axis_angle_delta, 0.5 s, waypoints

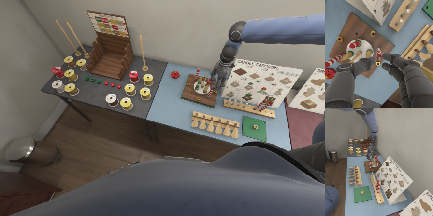R 671 -442 183, -4 -1 -100, -99 -10 4, 16, tips 0 -20 176, 15 19 178, -15 19 178. Base. Camera 122 -17 931, 48 -6 -88, -13 -99 0

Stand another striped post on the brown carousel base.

position: -6.9 -15.1 2.9; rotation: 0.00 -0.01 -1.00 18.6; gripper: 2.7; thumb: 0.0 -0.5 0.0; index: 0.0 0.5 0.0; middle: 0.0 0.5 0.0
base: 0.0 0.0 0.0
